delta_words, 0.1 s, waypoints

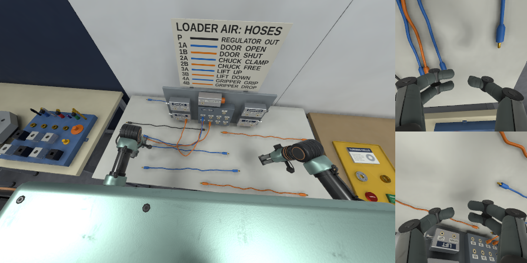R 355 663 231, -11 96 24, -90 0 -43, 22, tips 0 -20 129, 12 19 130, -12 19 130. L -343 718 297, -24 97 7, -31 -1 -95, 22, tips 0 20 129, 12 -19 130, -12 -19 131. Base. Camera 787, 0 86 50, 100 0 0

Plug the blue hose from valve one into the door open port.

R left 4 up 2 tipaway 0 open 1t500500500i500500500m500500500 L left 4 down 2 tipaway 0 open 1t500501500i500499500m500500500 B502453469
